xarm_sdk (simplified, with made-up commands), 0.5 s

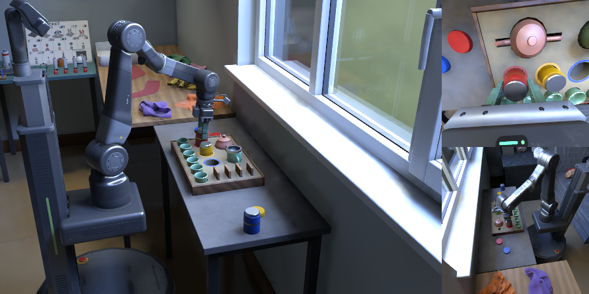R 451 128 823, -10 0 -100, -2 -100 0, 50. Base. Camera 4 -1598 1584, 26 87 -42, 96 -29 0
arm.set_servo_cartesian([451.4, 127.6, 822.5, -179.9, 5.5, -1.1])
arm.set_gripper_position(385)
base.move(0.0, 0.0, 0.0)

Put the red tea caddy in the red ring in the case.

arm.set_servo_cartesian([446.5, 126.8, 799.9, -179.8, 0.2, -1.1])
arm.set_gripper_position(308)
